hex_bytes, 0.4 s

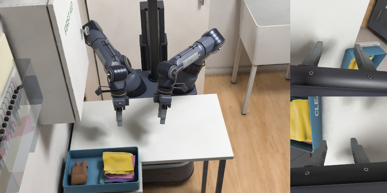R -176 1173 1163, -4 92 -38, -18 37 91, 46. L 15 1159 1160, -15 92 -36, 11 -35 -93, 61. Base. Camera 2169, -3 66 75, 100 5 0

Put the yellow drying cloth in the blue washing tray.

7229F96797147BA8A74C7A5A6186298FE89983E4DC800800800
